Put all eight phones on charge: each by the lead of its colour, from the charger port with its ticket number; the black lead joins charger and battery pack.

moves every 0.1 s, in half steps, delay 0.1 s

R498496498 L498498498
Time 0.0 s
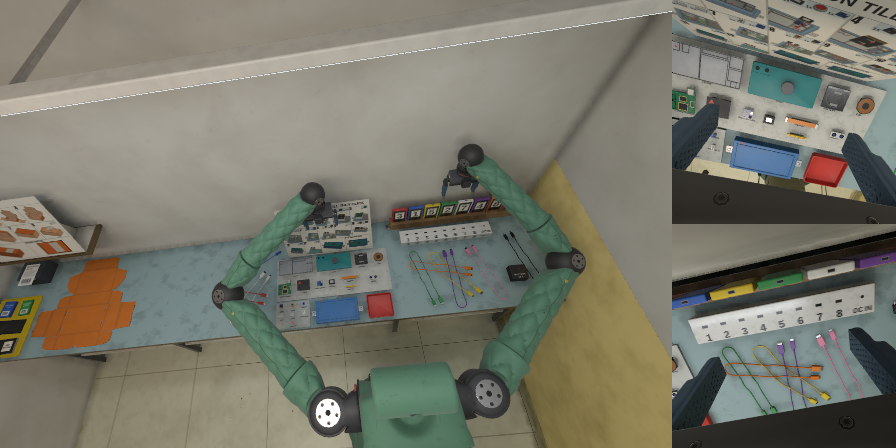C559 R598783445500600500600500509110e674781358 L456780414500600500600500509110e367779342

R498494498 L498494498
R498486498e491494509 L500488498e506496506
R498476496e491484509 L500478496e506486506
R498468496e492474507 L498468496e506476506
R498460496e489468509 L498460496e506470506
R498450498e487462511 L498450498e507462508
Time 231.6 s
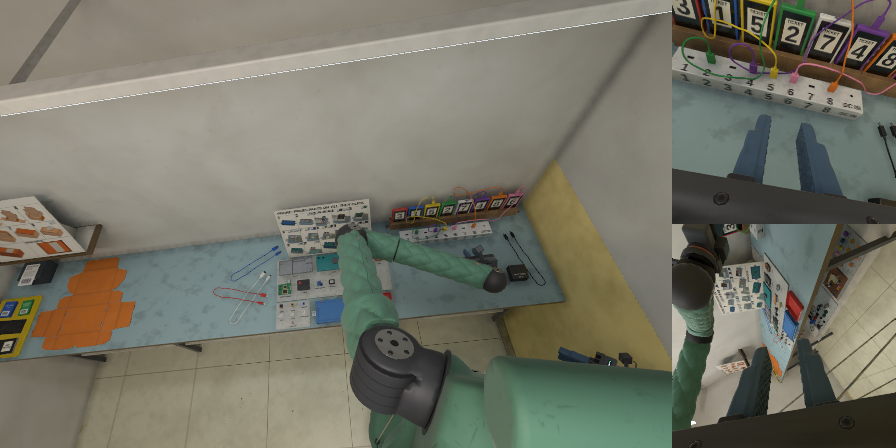C559 R645785287428543555526590464024e616799157 L603805387495561579600499507024e487749378

hold
hold
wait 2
B499504504
B497512513
B495521522
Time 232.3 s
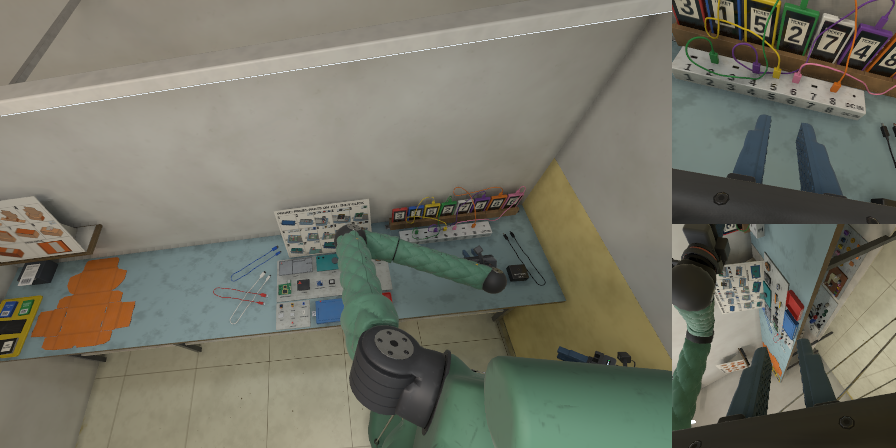C559 R644785288428543555526590465024e616799158 L601805387494561579600500508024e485750377

B493530531
B491538540
B489544546
B487551553
B486553556
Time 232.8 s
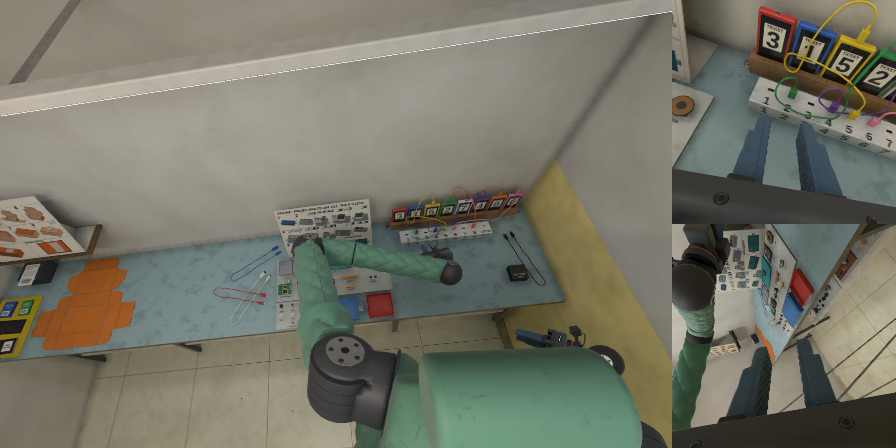C559 R613785304421543544531590469024e605799169 L556805396483561578598499522024e448750370

B484557561
B484559562
B484559562
B485557561
B486554557
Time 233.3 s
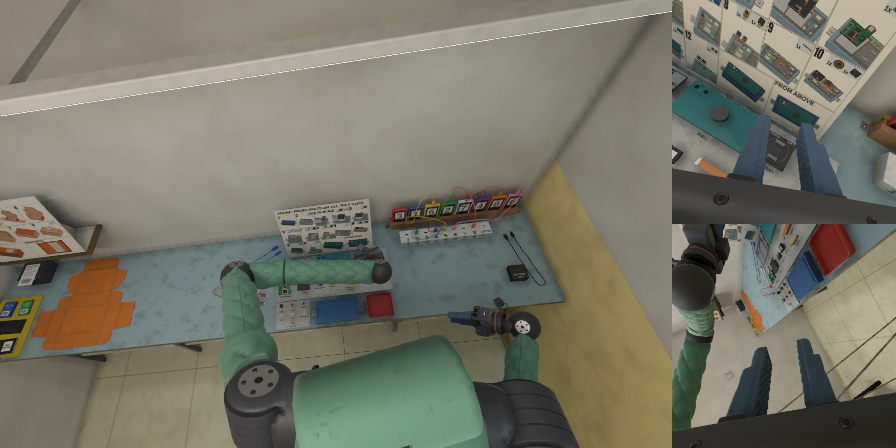C559 R562785318413543525538590477024e585799186 L486805396466561572590499543024e387750347

B487550553
B488545547
B490539541
B493530532
B494523524
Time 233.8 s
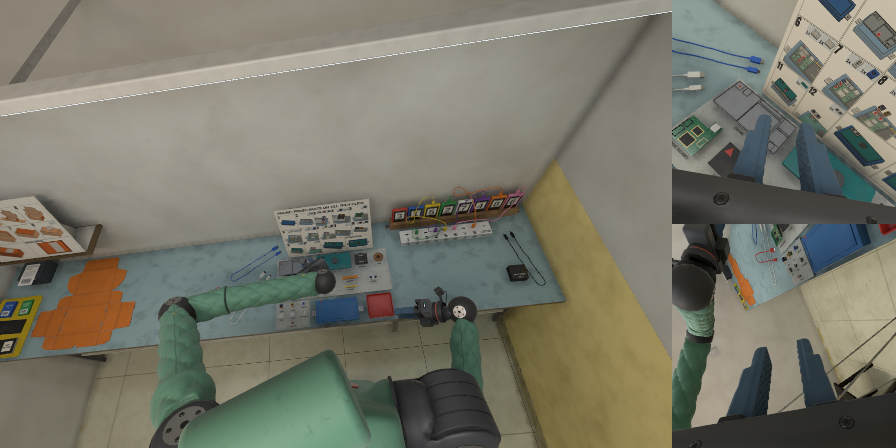C559 R520785322410543509541590484024e566799196 L431805385454561565581499558024e342750318

B496514514
L504496500
hold
hold
hold
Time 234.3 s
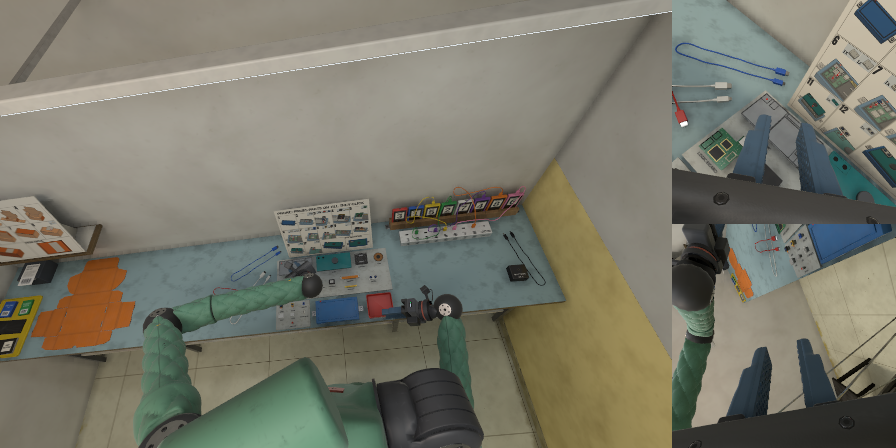C559 R512785322410543506542590485024e561799198 L421805381452561563579499561024e331750309

hold
L483500498
L466504501498500499503
L439510505496500495500e456480473
L416516506490502493496e437468461
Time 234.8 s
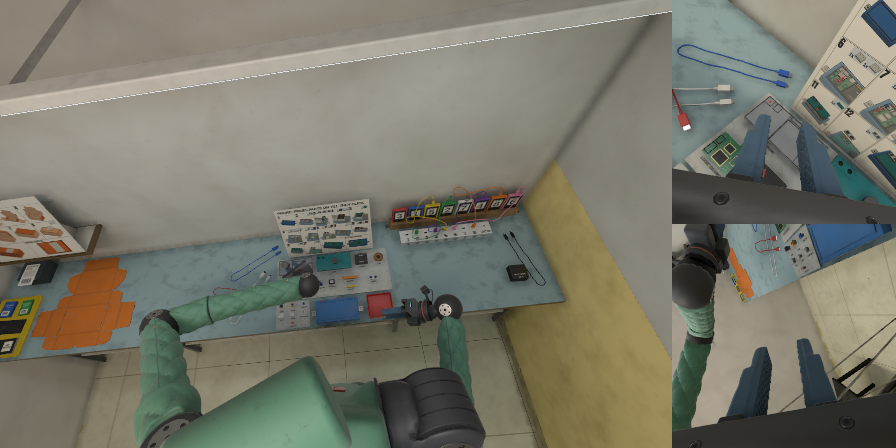C559 R512785322410543506542590485024e561799198 L418805382452561563579500561025e328749307

L399518509482502486500e424460450
L393520511475502483493e423454445
L389522511471502478500e425450444
L390524509469504477500e433450446
L393526508471504478500e443452453
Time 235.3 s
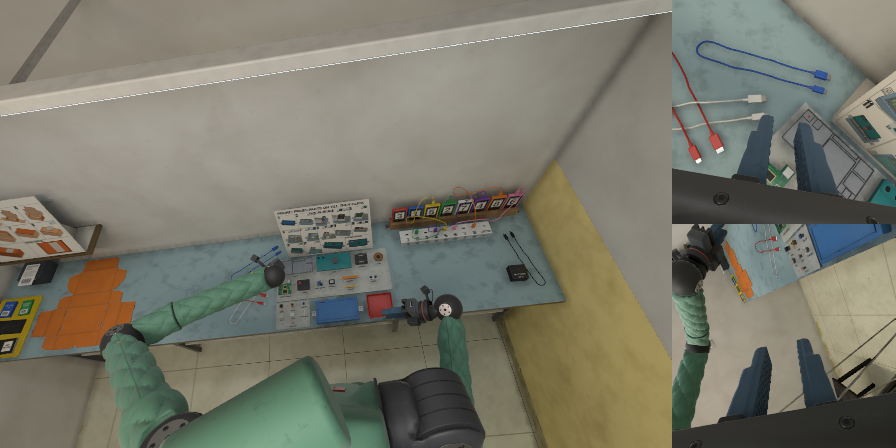C559 R512785322410543506542590485024e561799198 L389812385463579549580500560020e309738294

R503498499 L391526512471502478500
L393530511469502477503
L395530512469504477496
L399532509470504480500e480472486
L398534511470502480500e490480497
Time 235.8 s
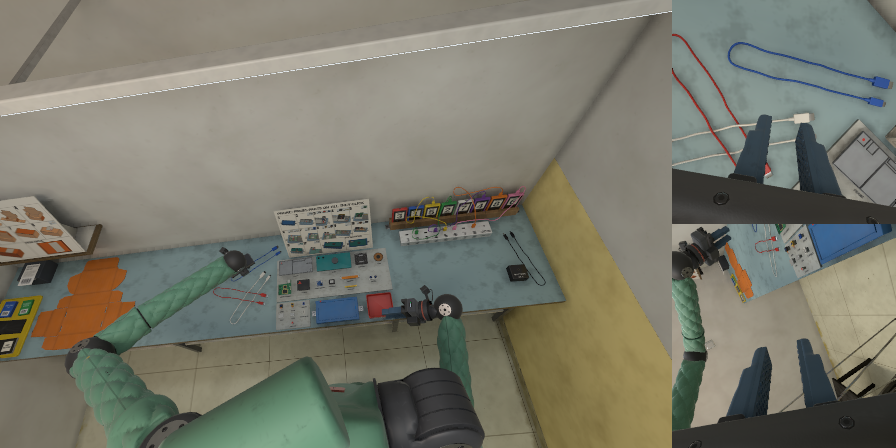C559 R512785322410543506542590485024e561799198 L360821388483595524582500557022e296727282

L401542510471502478500e498492504
L406550508474502480500
L418554507480502486500
L435556505488502492500
L462548501495502497500
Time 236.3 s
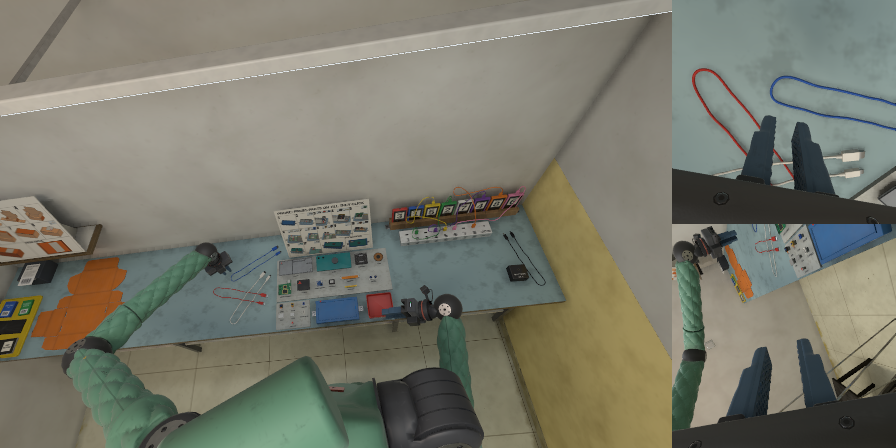C559 R512785322410543506542590485024e561799198 L334835391500600502583499556016e295726282

L485532499
L498514499
hold
hold
hold
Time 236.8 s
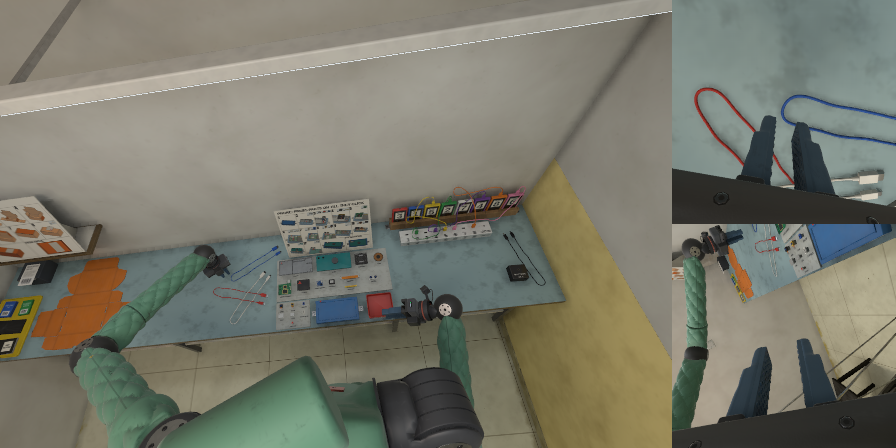C559 R512785322410543506542590485024e561799198 L331841391500600501584500555016e298729283

L501498498
L499498497
hold
hold
hold
L504506497500498500503
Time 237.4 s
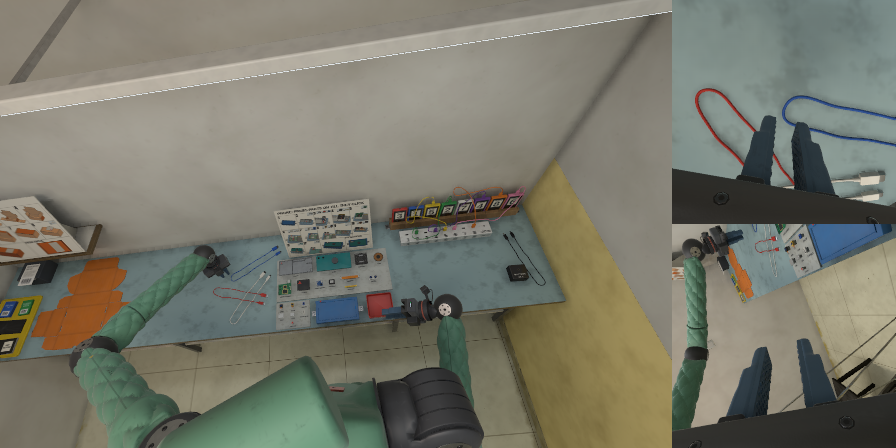C559 R512785322410543506542590485024e561799198 L330842391500600501583500555016e298729283

L505520496
L507536495498498499500
L508546497497498501495e525524522
L505544498499498502500e523522521
L505534498
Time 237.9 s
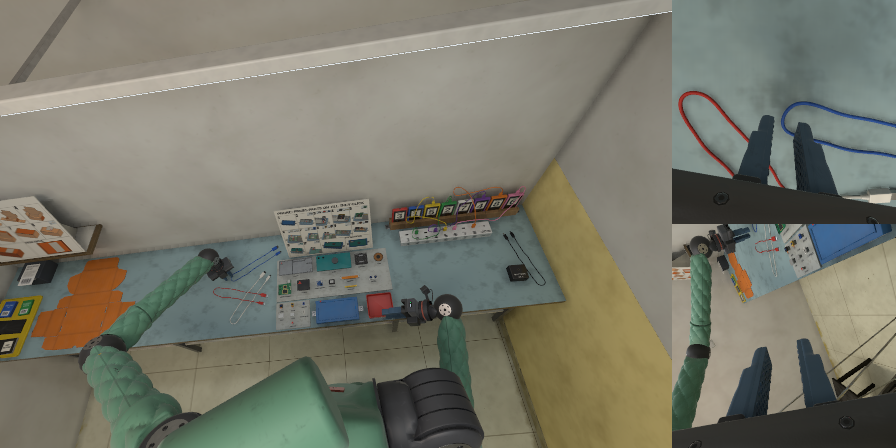C559 R512785322410543506542590485024e561799198 L332851390500600499582500557014e300733285

L503524495
L502516496
L501506498
hold
hold
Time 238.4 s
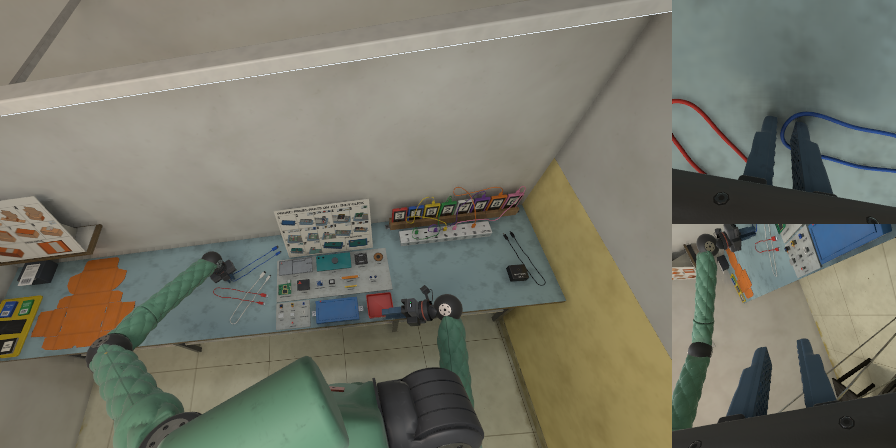C559 R512785322410543506542590485024e561799198 L332857390500600499582500557014e303736286

L503496499500500500495
hold
hold
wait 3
L501496498500500500497
hold
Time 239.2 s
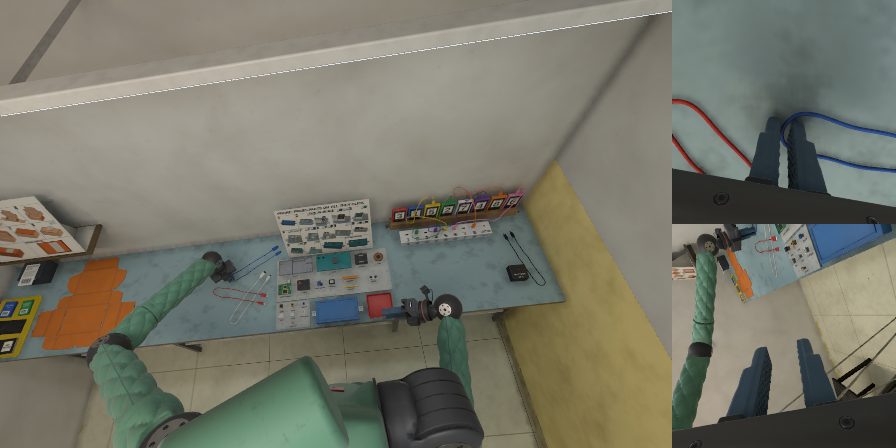C559 R512785322410543506542590485024e561799198 L332857390500600499582500557004e303736286

L503496499502500501497
hold
L502496496500500500500
hold
hold
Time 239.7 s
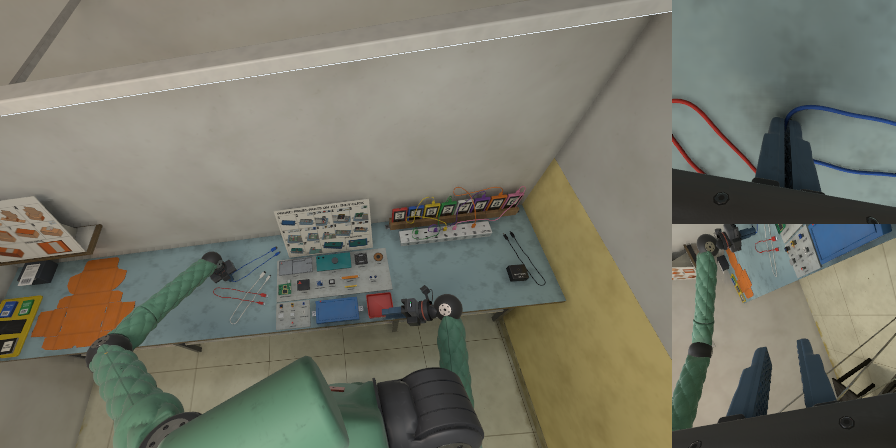C559 R512785322410543506542590485024e561799198 L332857390500600500582500557002e303736286

L503496499500500500505
hold
hold
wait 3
L503492499
L504488500
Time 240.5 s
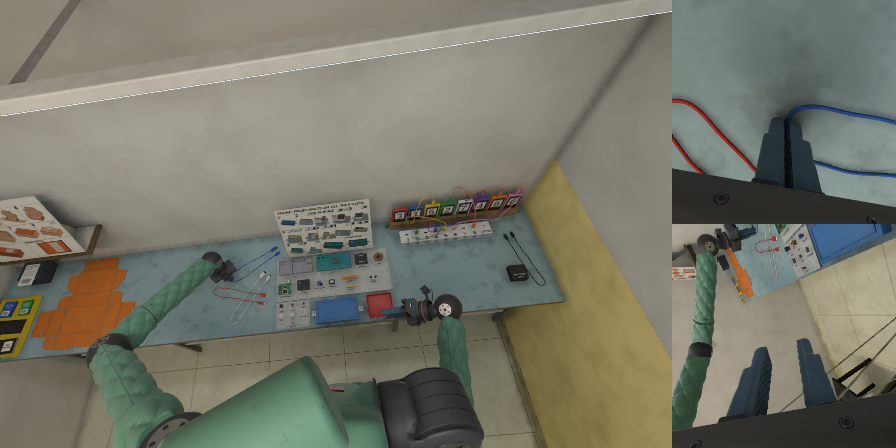C559 R512785322410543506542590485024e561799198 L332857390500600499582500557003e303736286

L505480503
L511470505
L518456509
L523444512
L529430517e498476517
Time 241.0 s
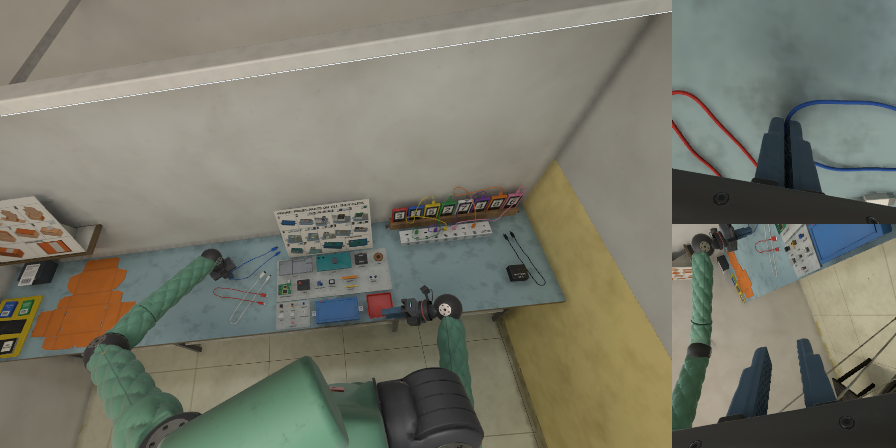C559 R512785322410543506542590485024e561799198 L333852391500600500582500557003e302734286

L532418521e496470521
L536406523
L538396522
L537388519
L532386516e494462517
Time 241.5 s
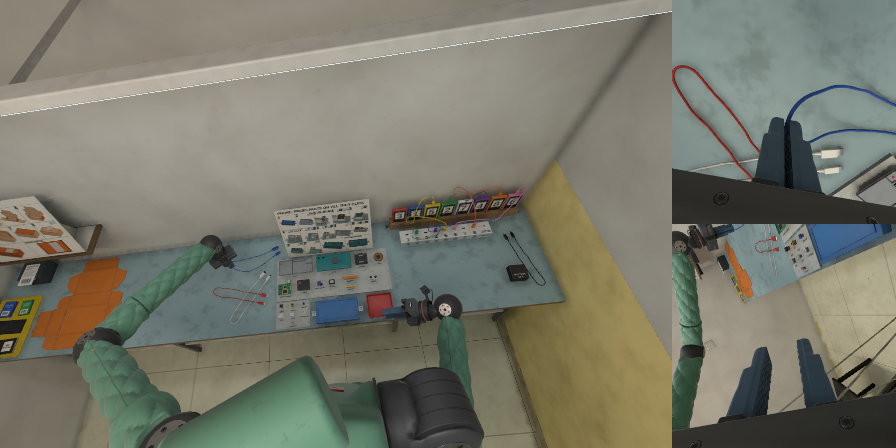C559 R512785322410543506542590485024e561799198 L342829397500600500582500557003e299726288

L525382513e492458516
L520380510e491458513
L515380506e491460509
L513384500e490460506
L514392489
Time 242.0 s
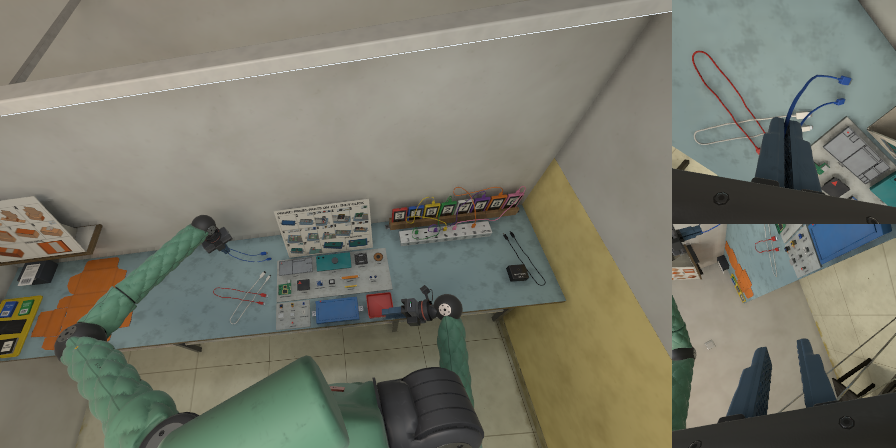C559 R512785322410543506542590485024e561799198 L348798401500600500582500557003e295714290

L521404477
L529422465
L536430456
L542448445
L546462436
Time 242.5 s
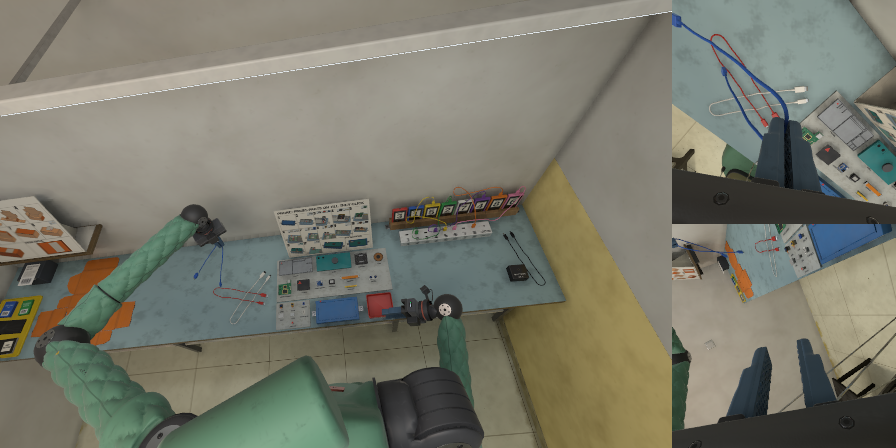C559 R512785322410543506542590485024e561799198 L354774394500600500582500557003e291706286

L550474429e489492481
L552484430e490492484
L545490438
L539492446
L529492461
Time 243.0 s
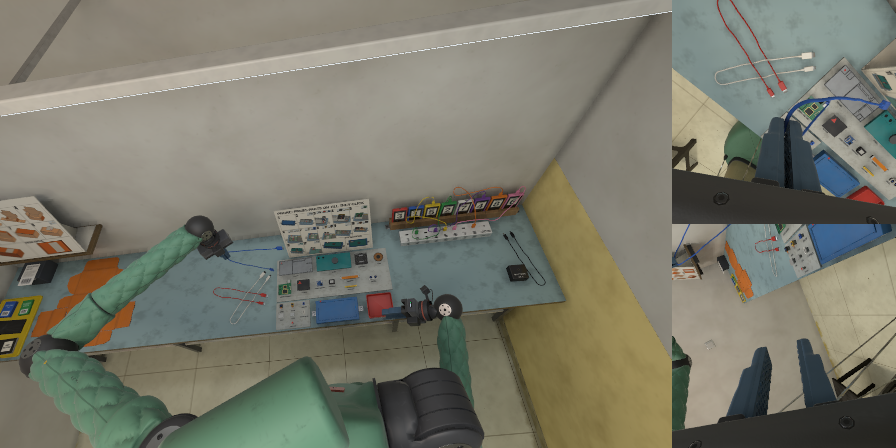C559 R512785322410543506542590485024e561799198 L367768377500600500582500557003e287704280

L523494469
L515496479
L508496488
hold
L504496497
